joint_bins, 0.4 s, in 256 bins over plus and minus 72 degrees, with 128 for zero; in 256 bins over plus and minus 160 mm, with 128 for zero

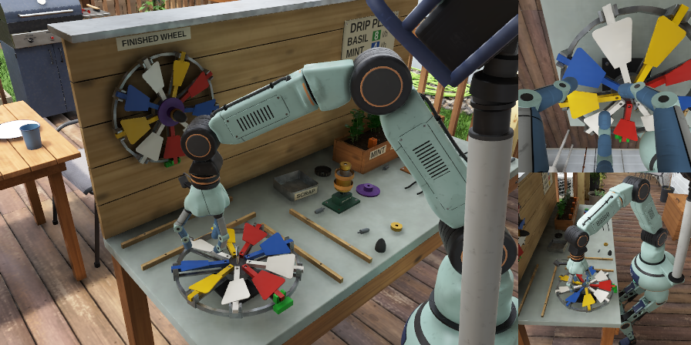R joints -27 22 88 -4 62 162, 454 234 983, -2 1 -100, -70 -72 0, 54, tips 0 -47 146, 25 14 146, -25 14 146. Torso joints 219. Base. Camera -97 822 1607, 50 -71 -49, -82 -58 0

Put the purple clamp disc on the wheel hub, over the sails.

128 128 128 128 128 128 71 128 137 127 123 125 126 133 125 126 128 128 128 128
